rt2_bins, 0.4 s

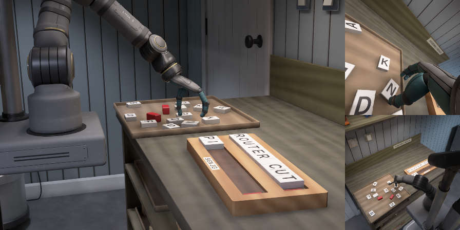R 443 104 52, 0 0 -100, 88 -48 1, 55, tips 12 5 105, 18 73 105, 3 74 105. Base. Camera 99 -1239 369, 20 95 -23, 98 -21 -3

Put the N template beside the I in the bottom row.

0 127 129 128 128 128 128 80 128 128 128 128 128 128 128 128 128 128 128 128
